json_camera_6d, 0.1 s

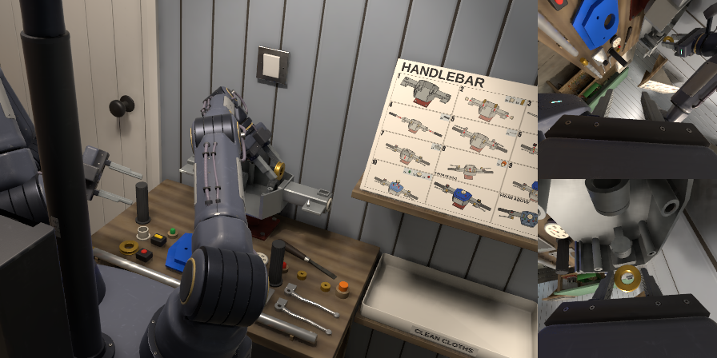R 19 -24 1349, 63 75 20, 41 -54 73, 47. L -304 21 1141, 92 35 20, 33 -94 13, 50. Base. Camera 850, 9 -86 -50
{"right": {"position": [0.019, -0.024, 1.349], "rotation": [-0.655, 0.383, 0.651, 0.412, -0.541, 0.733], "gripper": 0.047}, "left": {"position": [-0.304, 0.021, 1.141], "rotation": [-0.230, 0.059, 0.971, 0.326, -0.936, 0.134], "gripper": 0.050}, "base": [0.000, 0.000, 0.000]}

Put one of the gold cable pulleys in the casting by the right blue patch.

{"right": {"position": [0.019, -0.018, 1.352], "rotation": [-0.656, 0.384, 0.650, 0.411, -0.540, 0.734], "gripper": 0.037}, "left": {"position": [-0.303, 0.021, 1.141], "rotation": [-0.230, 0.058, 0.971, 0.327, -0.936, 0.134], "gripper": 0.050}, "base": [0.000, 0.000, 0.000]}
